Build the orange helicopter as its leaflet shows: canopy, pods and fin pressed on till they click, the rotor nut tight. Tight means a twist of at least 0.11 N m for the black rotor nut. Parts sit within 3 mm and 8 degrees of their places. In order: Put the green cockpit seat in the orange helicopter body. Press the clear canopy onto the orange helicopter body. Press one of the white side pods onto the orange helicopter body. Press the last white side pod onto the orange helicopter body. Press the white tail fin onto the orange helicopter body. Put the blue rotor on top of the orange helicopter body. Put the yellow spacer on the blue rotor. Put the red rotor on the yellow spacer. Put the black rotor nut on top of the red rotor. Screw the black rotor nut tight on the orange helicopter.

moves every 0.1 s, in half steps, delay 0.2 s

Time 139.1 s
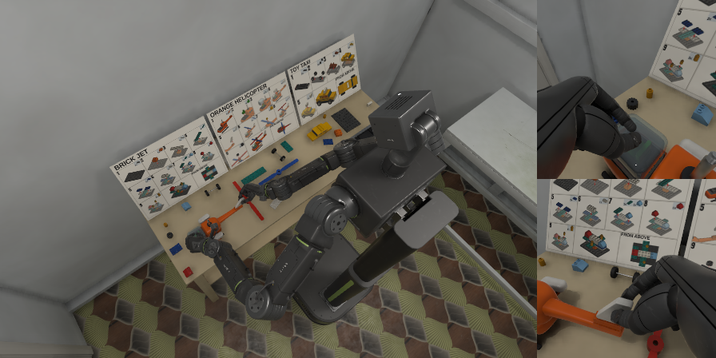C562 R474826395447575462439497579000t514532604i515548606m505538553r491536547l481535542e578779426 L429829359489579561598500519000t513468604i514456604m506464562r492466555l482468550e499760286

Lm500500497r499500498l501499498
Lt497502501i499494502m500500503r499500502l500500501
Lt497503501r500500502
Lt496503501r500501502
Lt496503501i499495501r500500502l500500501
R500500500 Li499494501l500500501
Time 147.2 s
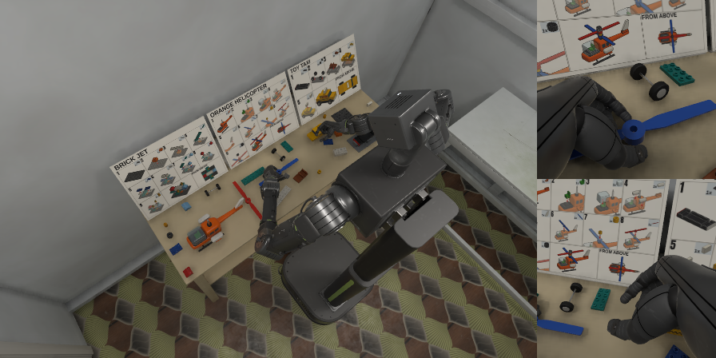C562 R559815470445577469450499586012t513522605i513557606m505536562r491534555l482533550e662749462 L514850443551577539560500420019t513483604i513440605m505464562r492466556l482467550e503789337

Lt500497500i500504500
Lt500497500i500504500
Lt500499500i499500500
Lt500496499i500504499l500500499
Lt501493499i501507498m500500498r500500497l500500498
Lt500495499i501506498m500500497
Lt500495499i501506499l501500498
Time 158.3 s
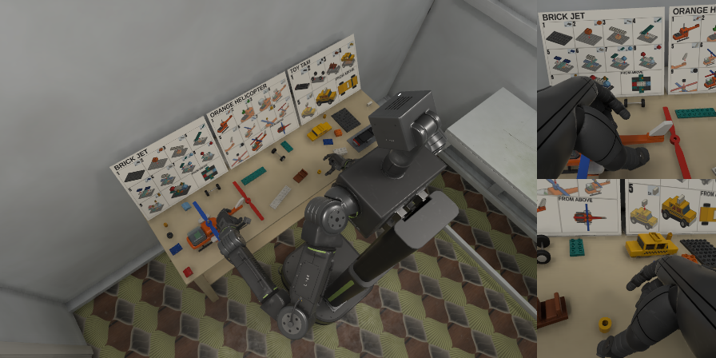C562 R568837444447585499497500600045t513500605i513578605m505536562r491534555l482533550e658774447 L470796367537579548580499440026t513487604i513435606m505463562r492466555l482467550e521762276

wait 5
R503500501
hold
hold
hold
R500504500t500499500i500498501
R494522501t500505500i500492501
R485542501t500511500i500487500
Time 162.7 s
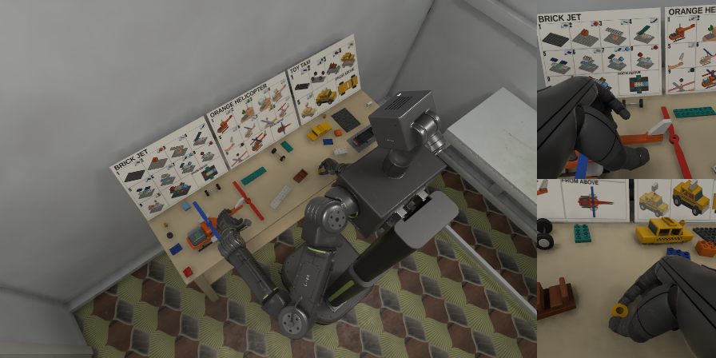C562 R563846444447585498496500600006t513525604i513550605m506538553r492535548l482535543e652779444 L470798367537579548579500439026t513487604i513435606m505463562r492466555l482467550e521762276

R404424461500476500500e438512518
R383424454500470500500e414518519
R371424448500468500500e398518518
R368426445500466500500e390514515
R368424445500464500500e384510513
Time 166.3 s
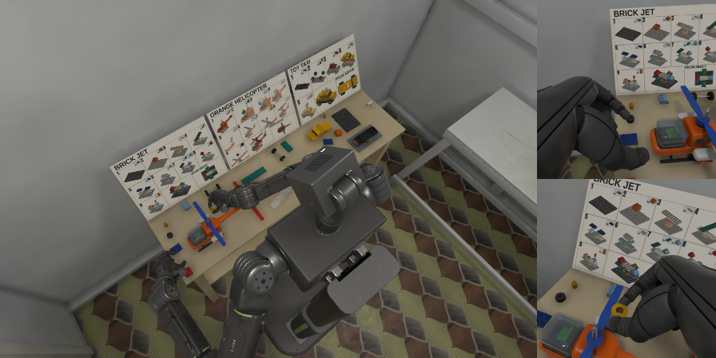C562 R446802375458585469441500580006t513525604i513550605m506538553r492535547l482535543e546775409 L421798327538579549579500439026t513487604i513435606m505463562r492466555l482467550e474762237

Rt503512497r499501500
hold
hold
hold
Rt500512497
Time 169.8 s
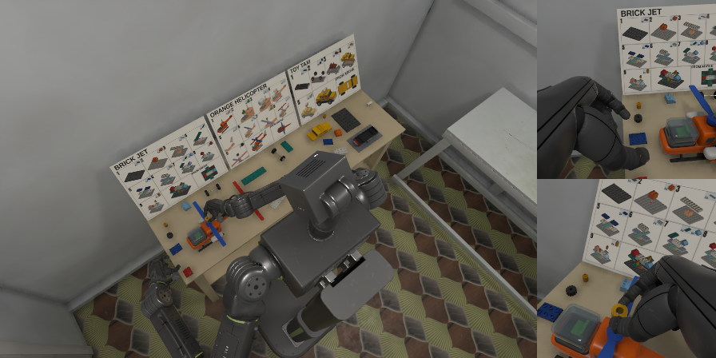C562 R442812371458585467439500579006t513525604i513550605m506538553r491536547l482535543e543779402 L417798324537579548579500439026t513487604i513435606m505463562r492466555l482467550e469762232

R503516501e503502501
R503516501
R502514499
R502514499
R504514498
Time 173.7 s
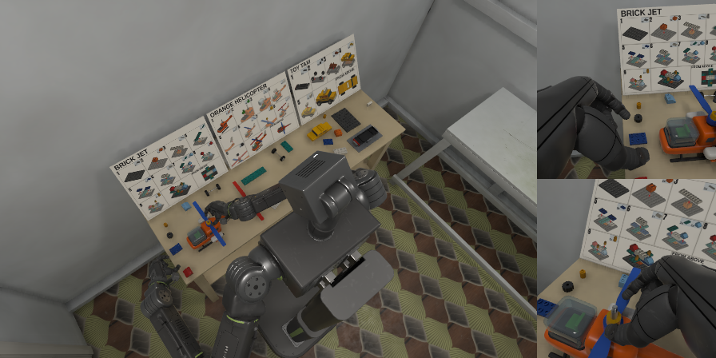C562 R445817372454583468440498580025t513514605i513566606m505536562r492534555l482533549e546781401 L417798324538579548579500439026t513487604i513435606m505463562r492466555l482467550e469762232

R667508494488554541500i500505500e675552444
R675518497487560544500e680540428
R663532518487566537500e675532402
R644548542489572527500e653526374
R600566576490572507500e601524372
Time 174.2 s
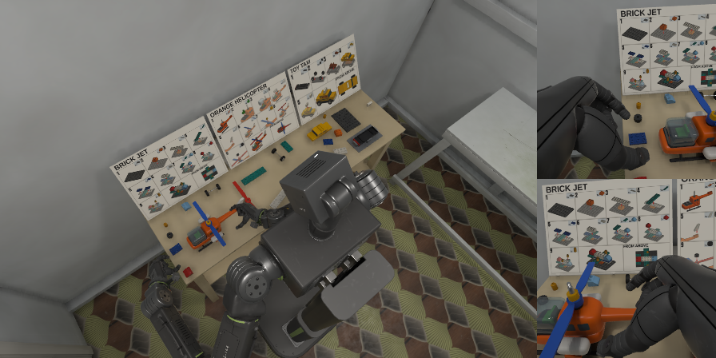C562 R471816372429568482469494595045t513500605i513578606m505537562r492534555l482533550e573789395 L417798324538579549579500439026t513487604i513435606m505463562r492466555l482467550e469762232

R559578605490568489500e538524385
R520584621491560476500e481528405
R497584625491552471500e442528434
R489572607493542470500e430524451
R489556585493532477500e434518463
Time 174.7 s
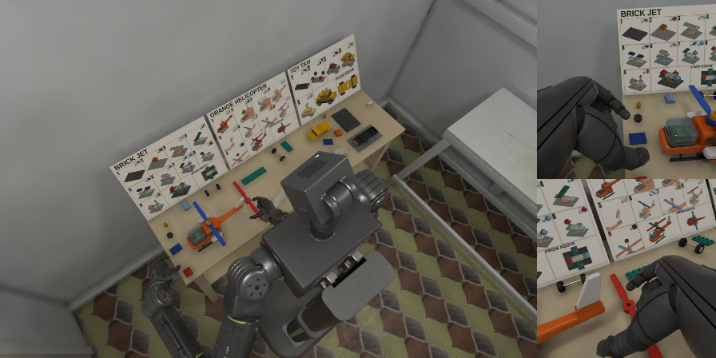C562 R486828389426567509512499599045t513500605i513578606m505537562r492534555l482533550e590794375 L417798324537579549579500439026t513487604i513435606m505463562r492466555l482467550e469762232

R494534554497522484500e451510472
R498518528498512490500e471506481
R501508511
hold
hold
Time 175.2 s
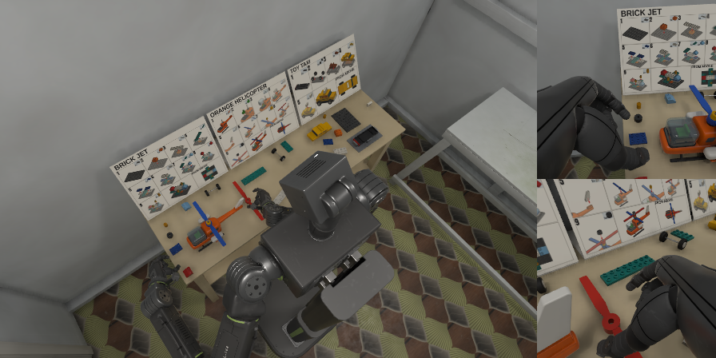C562 R484837403438576519529500596045t513500605i513578606m505537562r492534555l482533550e580797368 L417798324537579548579500439026t513487604i513435606m505463562r492466555l482467550e469762232

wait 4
R501500502
hold
hold
hold
R502500499
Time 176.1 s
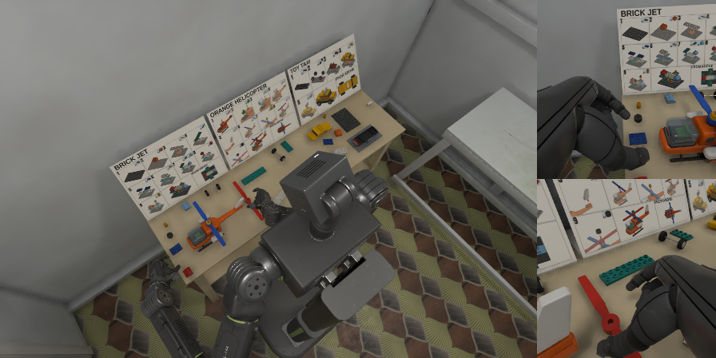C562 R484838403438576519530500596045t513500605i513578606m505537562r492534555l482533550e579797367 L417798324537579549579500439026t513487604i513435606m505463562r492466555l482467550e469762232

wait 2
R496520506500502500500t500504500i500496500
R492540511t500509500i500490500
R486552513500504500500t500510500i500490500
R485554511t500502500i500498500
R486548507i500500499
R487542506t500501500i500498500
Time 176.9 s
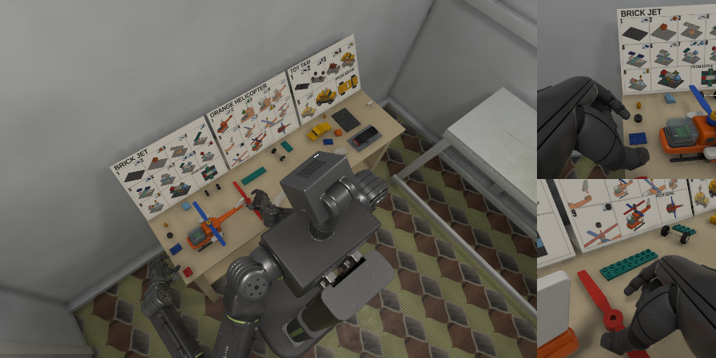C562 R482843405439576520531500595032t513508605i513569606m505537562r492534555l482533550e576798367 L417798324537579549579500439026t513487604i513435606m505463562r492466555l482467550e469762232

R491528504t500502500
hold
Rt500500499
Rt500505499i500494499m500500499r500500499l501500499
Rt500501500i500498500m500499500r500499500l501500500
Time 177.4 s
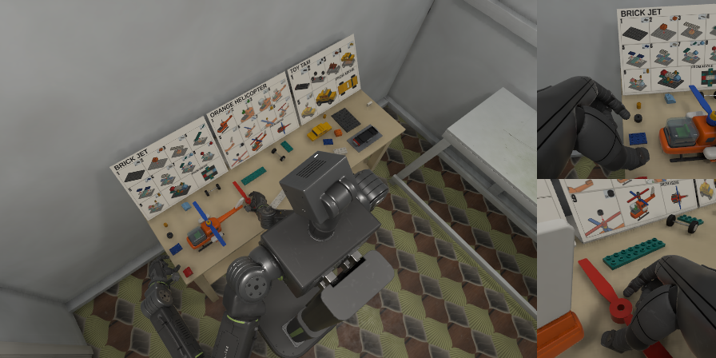C562 R480850406439576520531500595031t513509605i513567606m505537562r492534555l482533550e572798366 L417798324537579548579500439026t513487604i513435606m505463562r492466555l482467550e469762232

Rt500505500i500495500r500500501
Rt500505500i500496500m500500501r500500501
Ri500495500
Rt500504500i500495500
Rt500504500i500495500
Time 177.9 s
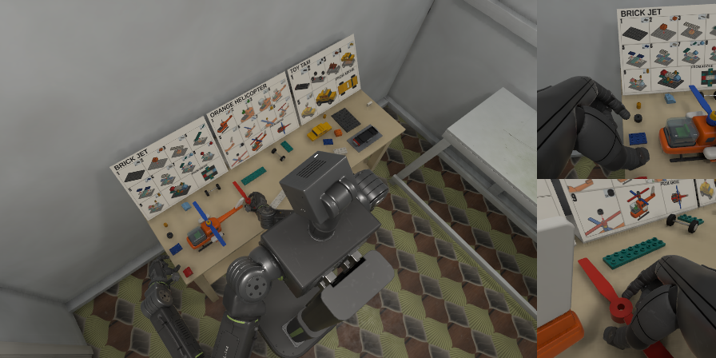C562 R480850406439577520531500595022t513514604i513561605m505536562r492534556l483533550e572798366 L417798324537579549579500439026t513487604i513435606m505463562r492466555l482467550e469762232

Rt500504500i500495500
Rt500504500i500495500
Rt500504500i500495500
Rt500501500i500498500
Rt500504499i501495498m500500499r500500499
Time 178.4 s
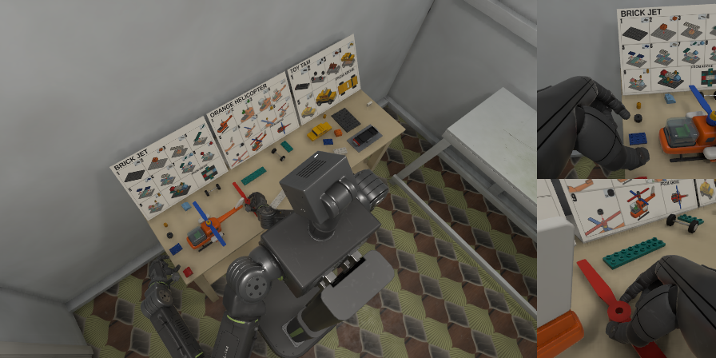C562 R480850406439577520531500595014t513519604i513555606m505537563r492534556l483533550e572798366 L417798324537579549579500439026t513487604i513435606m505463562r492466555l482467550e469762232

Rt500510498i501490497m500500497r500500498l500500498
Rt501514497i502487496r500500497
Rm500500497
Rt501514497i502487496m500500497r500500498l501500498
Rr500500498
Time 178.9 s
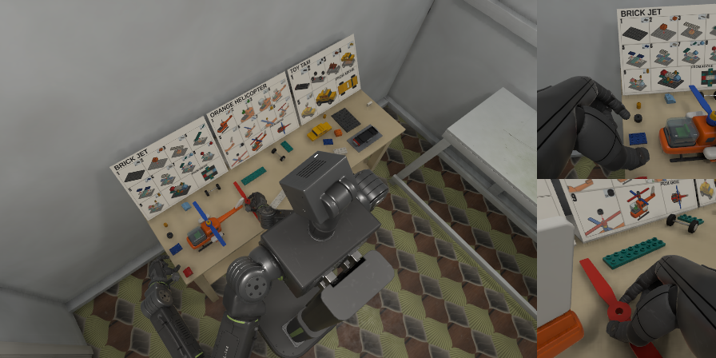C562 R480850406439577520531500595012t513520604i513553605m505537560r492534554l482533548e572798366 L417798324537579549579500439026t513487604i513435606m505463562r492466555l482467550e469762232

Rm500500497r500500498l500500498
Rr500500498l500500498
hold
Rm500500498r500500498l500500498
R503496501
R503476501e508498507
R505450502498500501500t501514496m500500498r500501498l500501499e516498510
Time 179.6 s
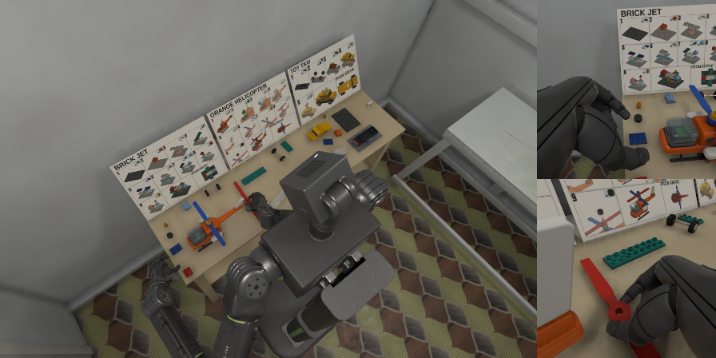C562 R480850406439577520531500595012t513520605i513553605m506537556r492533550l482533545e572798366 L417798324537579549579500439026t513487604i513435606m505463562r492466555l482467550e469762232

R513426505496498500500
R527410510490496502500
R548396517481494502500e561494507
R568384527473492504500e577488523
R581372535468488502500m500501500r499501499l500501499e586478546
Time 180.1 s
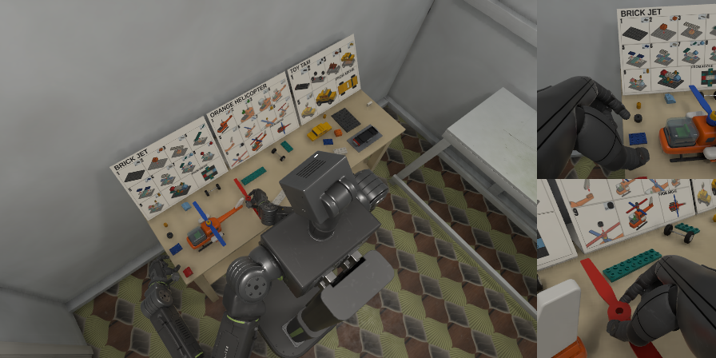C562 R481841406439577518531502595012t513521604i513553605m506537553r492534548l482534544e575797368 L417798324538579549579500439026t513487604i513435606m505463562r492466555l482467550e469762232

R582366537464480504500e584468569
R557368531462464505500e565460591
R525376519462446505500e544454612
R489390510465432506500e521440638
R464406499470424507500e504422658
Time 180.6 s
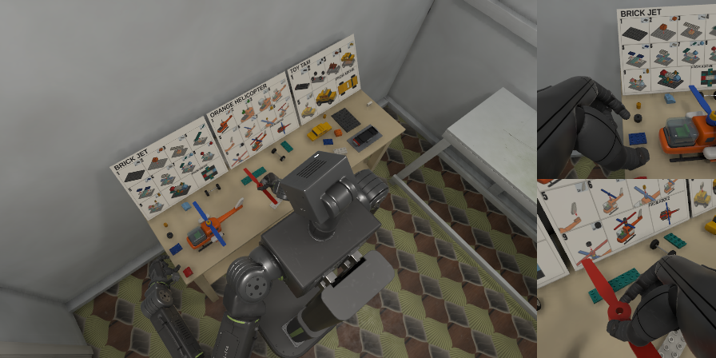C562 R494818411437577496522523595012t513521604i513553605m506538553r491535547l482535543e590793377 L417798324538579549579500439026t513487604i513435606m505463562r492466555l482467550e469762232

R446420493473422508500e488408661
R434434487477420508500e467414640
R424448476483420510500e442436603
R414460463489420514500
R401482441500424520500
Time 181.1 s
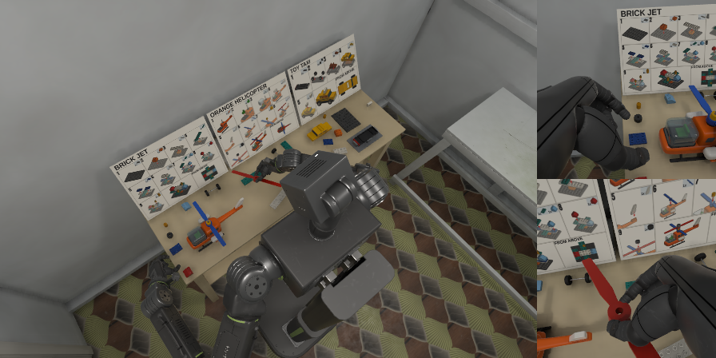C562 R488800410446570453476541588012t513521604i513553605m506538553r491535547l482535543e591780404 L417798324537579548579500439026t513487604i513435606m505463562r492466555l482467550e469762232

R389502420511428523500
R384522404522434527500
R383534394528438531500
R383542389529442533500
R384544387530444535500
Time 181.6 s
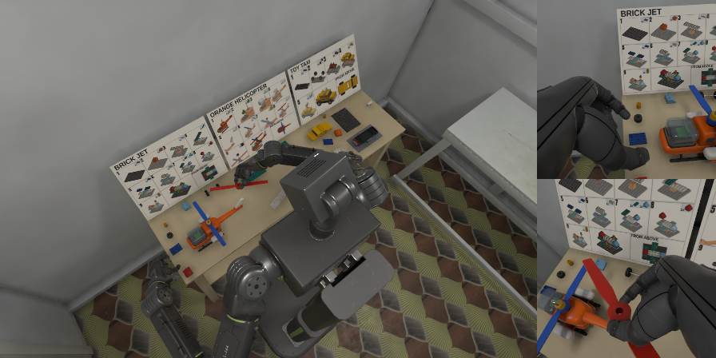C562 R470797398469566432433535565012t513521604i513553605m506538553r491535547l482535543e574778411 L417798324537579548579500439026t513487604i513435606m505463562r492466555l482467550e469762232

R389544391529448533500
R397542400528452531500
R422542424522464523500
R450542451516478515500
R476532474509488509500
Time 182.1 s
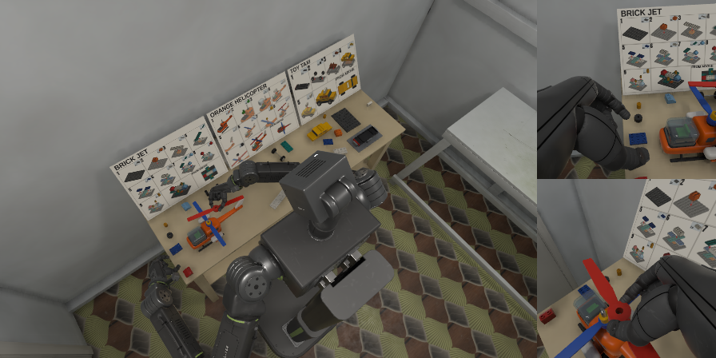C562 R448806377480573435408509539012t513521604i513553605m506538553r491535547l482535543e554781404 L417798324537579548579500439026t513487604i513435606m505463562r492466555l482467550e469762232

hold
hold
hold
hold
R500500500
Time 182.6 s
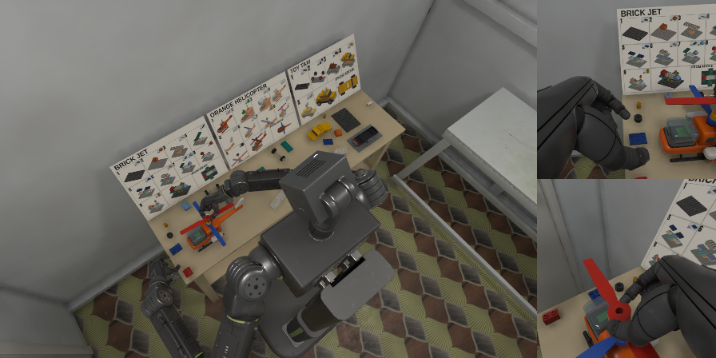C562 R442812371481576438404500529012t513521604i513553605m506538553r491535547l482535543e547782400 L417798324537579548579500439026t513487604i513435606m505463562r492466555l482467550e469762232

hold
hold
hold
R503502501500496500500
R501508502501490502500
R498512501501486502500
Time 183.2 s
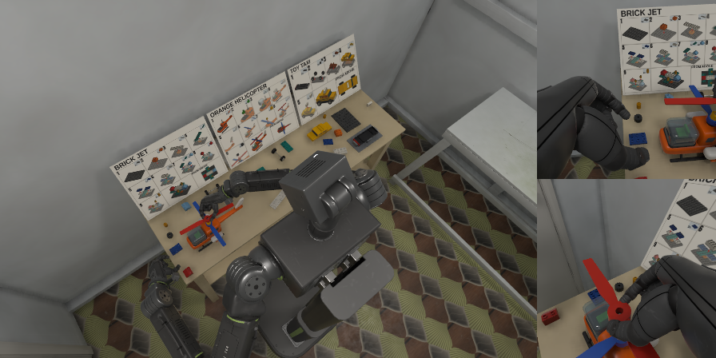C562 R441812371481576438404500529012t513521604i513553605m506538553r491535547l482535543e547782400 L417798324537579548579500439026t513487604i513435606m505463562r492466555l482467550e469762232

R498512501499484503500e485486510
R498512501e486488509
R501512502
R503514501
R504514500
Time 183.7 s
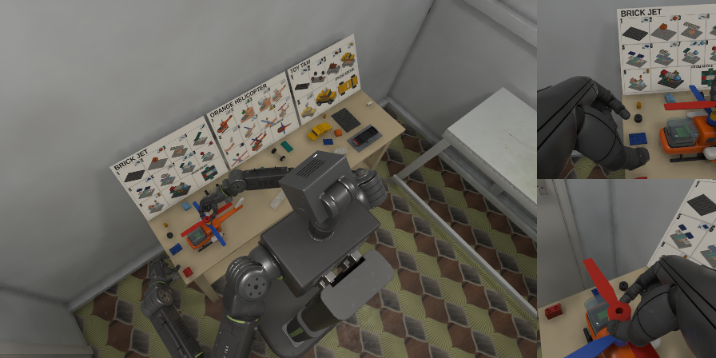C562 R441814371485576437402499521012t513521604i513553605m506538553r491535547l482535543e545780401 L417798324537579548579500439026t513487604i513435606m505463562r492466555l482467550e469762232

R504514498
R502514499
R502516499
R503516501
R503514501
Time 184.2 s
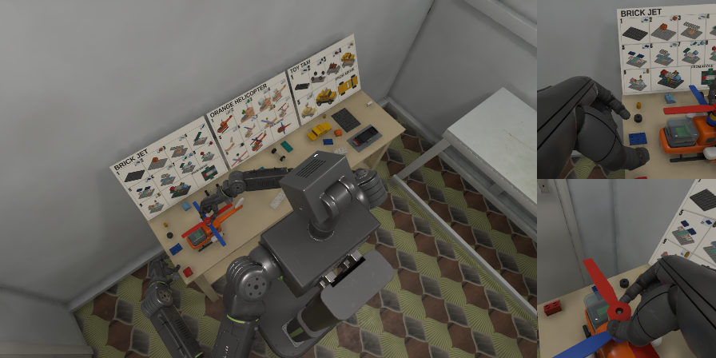C562 R441817371486576436402499521012t513521604i513553605m506538553r491535547l482535543e545780401 L417798324537579548579500439026t513487604i513435606m505463562r492466555l482467550e469762232

R503512501
R502508499
hold
hold
hold
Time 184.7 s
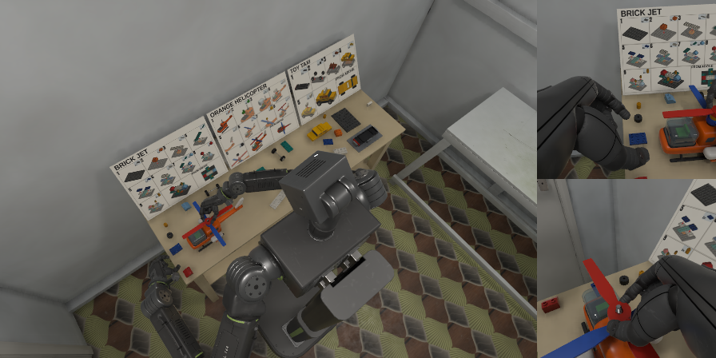C562 R441820371486576436402499521012t513521604i513553605m506538553r491535547l482535543e544781400 L417798324537579548579500439026t513487604i513435606m505463562r492466555l482467550e469762232

Li500499500
Lt500504501i501495501m500500506
Lt500512501i503487501m499495522
Lt500519500i504482500m499474538
Lt500519498i505484498m500454535
Li505489497m501456520
Lt500506498i503494498m501469505
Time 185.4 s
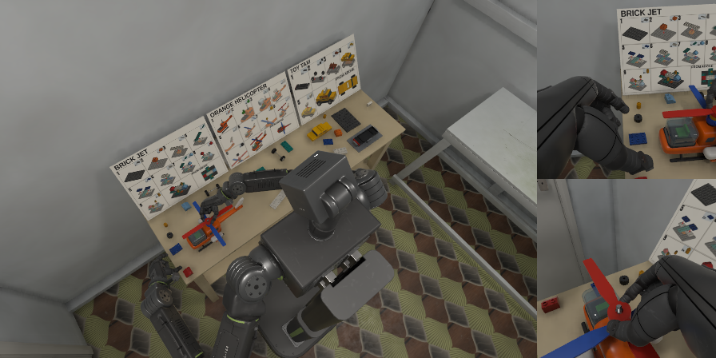C562 R441820371486576437402499521012t513521604i513553605m506538553r491535547l482535543e544781400 L417798324537579548579500439045t513498606i515422607m504459585r492466555l482467550e469762232

hold
hold
hold
Lm500499500
hold
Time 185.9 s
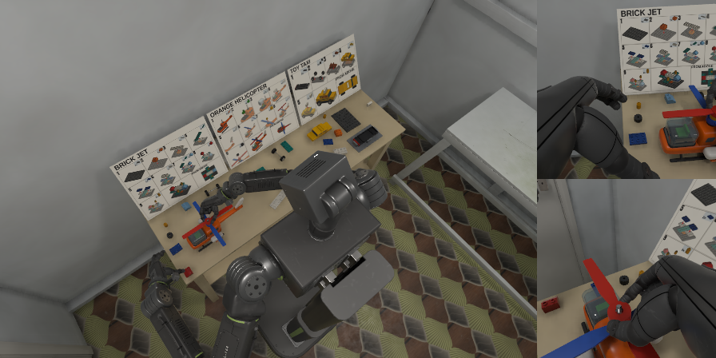C562 R441820371486576437402499521014t513520604i513554605m506538553r491536547l482535543e544781400 L417798324537579548579500439081t513510603i520411604m505410605r492466555l482467550e469762232

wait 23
Rt500508498i501493498r500501500
Rt500501500i500499500r500501500
Rt500499500i500501500r500499500
Rt500499500i500502500r500499500
Rt500498500i500502500
Rt500498500i500503500
Rt500492500i500509500m500499503r500500502l500500501
Rt500493500i500509500m500499506r500499503l500498504
Rt500497500m500498506r500499506l500499503
Rm500500505l501499505
Rm500500504
Rr500500502l501499503
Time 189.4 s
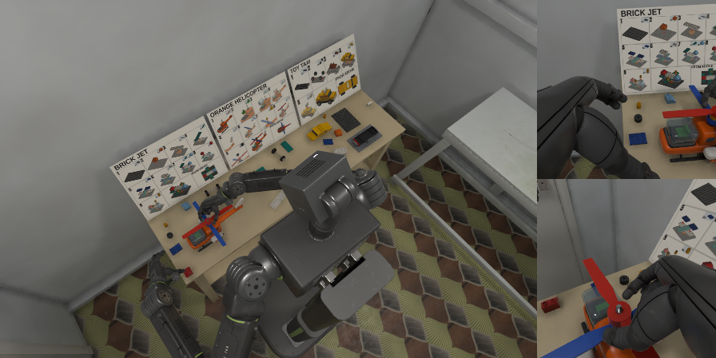C562 R441820371486576437402499521026t513512604i513564606m506537558r491534550l481533545e544781400 L417798324537579548579500439081t513510603i520411604m505410605r492466555l482467550e469762232

R504488503r500500502 L501498506499506503500t500490501i500510501m500505500
R507466510l500500501 L495496518499516507500m500511500
R522444523500502500500l500500501 L485496534497530512500t500492501m500505500
R547434544500508500500 L476494551496544520500i500503500m500505500
R572430563500514500500 L471494565496556524500m500503500
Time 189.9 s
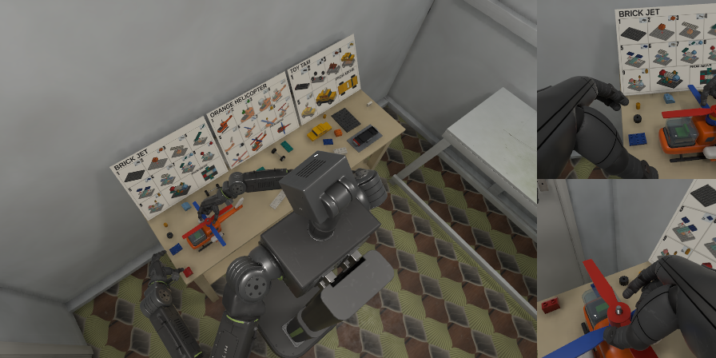C562 R441819372486576437402499521025t513513604i513565605m506536562r492533555l482533549e545780401 L417798325538580547578501437074t513503604i519419605m505415605r492466555l482467550e467762233

R597432578500520500500 L468496573496564529500
R613434588499522498500 L465500576495568531500
R622438595499524498500 L465510576496568533500
R626450598499524498500 L465524572494568534500
R629466600499526498500 L465546567495568536500
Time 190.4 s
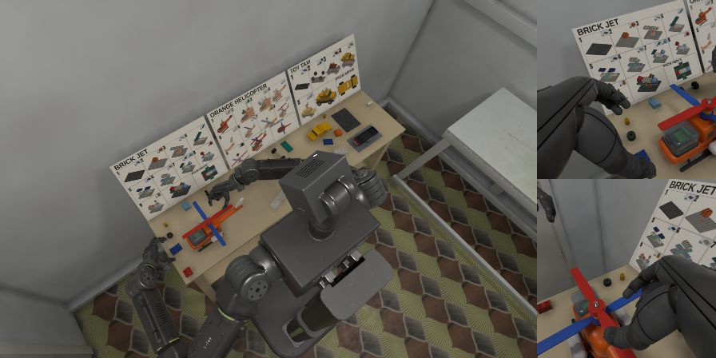C562 R453806384480576439405499530025t513513604i513565605m506537562r491534555l482533550e560778409 L411798336540586531550508414067t513500604i519421605m505421605r492466555l482467550e447760241

R629486600501526497500 L466568565496568537500
R632508601501526497500 L471588565496568537500
R629528600502524499500 L474602566496568539500
R626548598500524500500e620446496 L476610567496568539500
R622558595500524500500 L480610565496566539500
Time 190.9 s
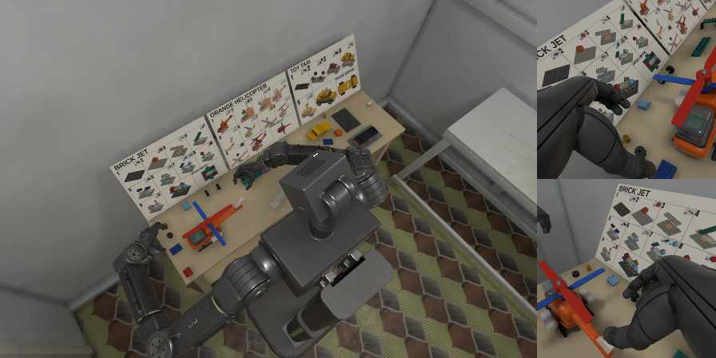C562 R477800403470577444411500546025t513513604i513565605m506537562r491534555l482533550e586772414 L404808349529595512504511401067t513500604i519421605m505421605r492466555l482467550e432762260

R615564589499524498500 L480604560496562537500
R601558578501522497500 L483592552496554533500
R580548562502516499500 L488574541497544526500
R558534543502512499500 L493552528498532519500
hold
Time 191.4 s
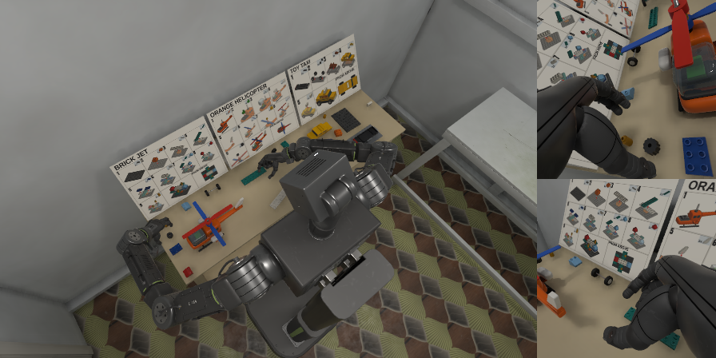C562 R499810421462577449420500560025t513513604i513565605m506537562r491534555l482533550e606762413 L398829360508600502461505408067t513500604i519421605m505421605r492466555l482467550e430771284

L499512507499508507500
R508502503
hold
R502500499
hold
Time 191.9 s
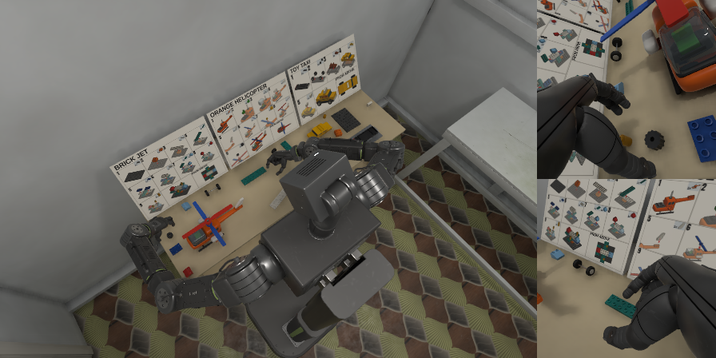C562 R506815427459577451423500564025t513513604i513565605m506537562r491534555l482533550e611760412 L397835364500600500448500415067t513500604i519421605m505421605r492466555l482467550e430772292

hold
hold
R500498496
hold
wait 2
L503522501t500497500i500504500m500502500
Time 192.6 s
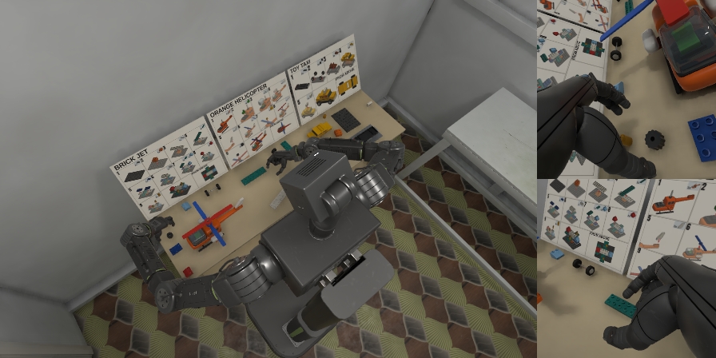C562 R506815427460577451423500564025t513513604i513565605m506537562r491534555l482533550e611760412 L397835364500600500448500414067t513500604i519421605m505421605r492466555l482467550e430772292

L504544503500502500500t500491500i500509500m500508500
L504558505t500491500i500503500m500509500
L502560504i500504501m500503500l500500499
L503556501t500499500i501503500m500501500l500499500
L502548499501500502500t500496500i500505500m500505500l500499500
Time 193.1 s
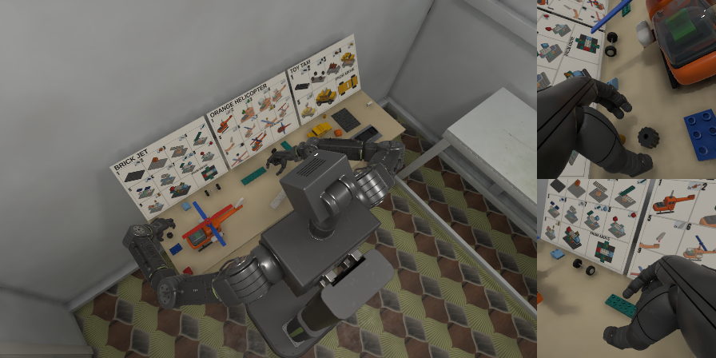C562 R506815427460577451423500564025t513513604i513565605m506537562r491534555l482533550e611760412 L397842365500600500448500415052t513493604i519427605m505429605r492466555l482467550e431774296

L502532499i500504500m500505500l500500501
L502518499t500498500i500501500m500501500
Lt500489499i500506500m500504499r499500499l500500499
Lt500499500i500502500m500503500r499500501l500500499
Lt500496500i500505500m500505500r500500501
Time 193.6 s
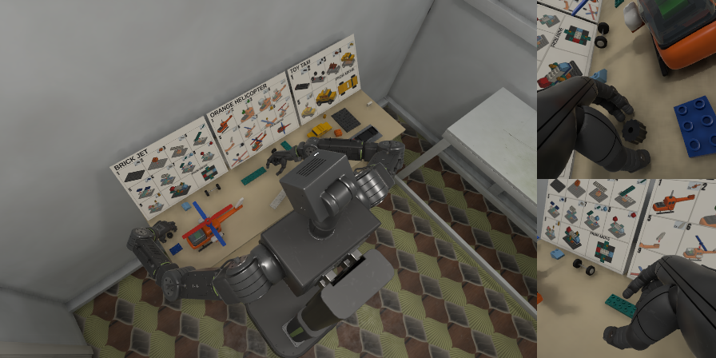C562 R506815427460577451423500564025t513513604i513565605m506537562r491534555l482533550e611760412 L397849365500600500447500415045t513489604i520432605m505432605r492466555l482467550e432775302

Lt500497500i500505500m500504500r500500501
Lt500496500m500505500l500500501
Lt500496500i500505500m500505500
Lt500497500i500505500m500505500
Lt500497500i500505500m500505500
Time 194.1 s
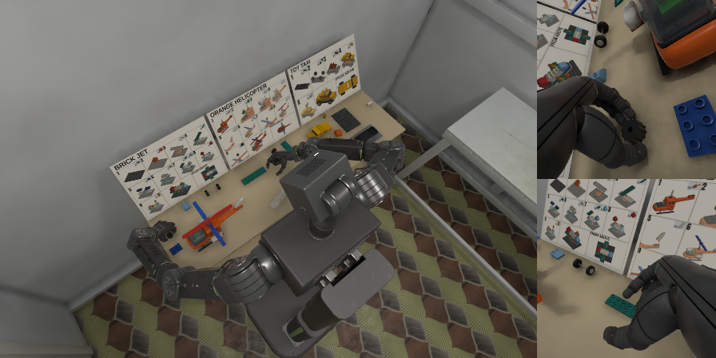C562 R506815427460577451423500564025t513513604i513565605m506537562r491534555l482533550e611760412 L397849365500600500447500415030t513482604i520440605m505439605r492466556l482467550e432775302

Lt500497500i500505500m500505500
Lt500496500i500505500m500505500
Lt500501500i500505500m500505500
Lt500495499i500502499m500502499l500500499
Lt501486496i499505498m500504497r500500498l500500498
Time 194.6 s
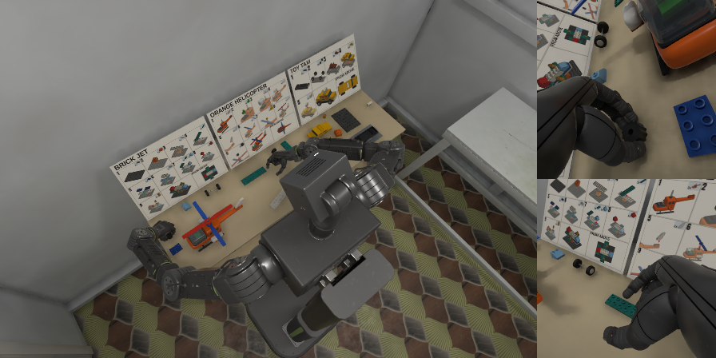C562 R506815427460577451423500564025t513513604i513565605m506537562r491534555l482533550e611760412 L397849365500600500448500415021t513479605i520446606m505446606r492466556l482467550e432775302

Lt502477493i499508497m500507496l501500498
Lt502477493i498510497m500509496r500500497l501500498
Li498511496m500510496l501500498
Lm500511496r500500498
Li498512496r500500498l500500498
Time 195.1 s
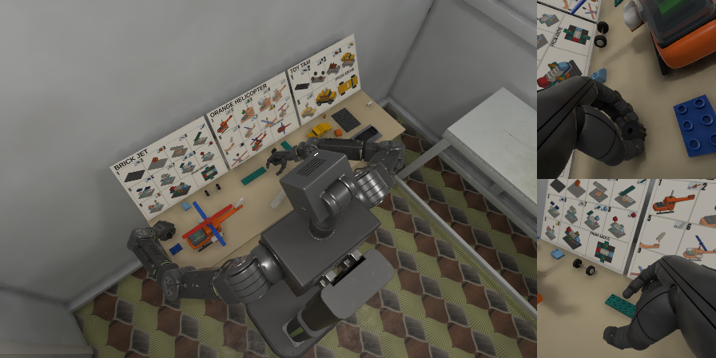C562 R506815427460577451423500564025t513513604i513565605m506537562r491534555l482533550e611760412 L397849365500600500448500415018t513477604i520446605m505446605r492466553l482467548e432775302

Lr500500498
hold
Lr500500498l500499498
hold
R497498495t500503500i500497500 L502494499
R484500481500504500500t500502500 L502472499t503479493r500499498l500499498
R464502462500508500500t500507499i501493499m500500499r500500499l500500499 L502446499
